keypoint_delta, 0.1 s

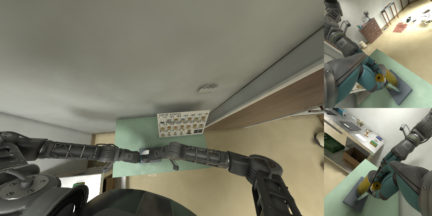R -40 782 -35, -1 100 -1, -99 -1 -13, 23, tips 14 27 124, 24 66 125, 6 65 124, -10 43 56. L -173 782 -46, 1 100 2, -99 0 17, 23, tips 16 -27 124, 24 -66 125, 6 -66 125, -10 -43 56. Base. Head 14 69. Camera 1847, 0 93 36, 100 0 0

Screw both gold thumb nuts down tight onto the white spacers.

R500499498487500488517500508t506511497i499493498m500496499r500499500 L500500502517500503483500493t499489497i499506498m500506498r500501500 B500500500
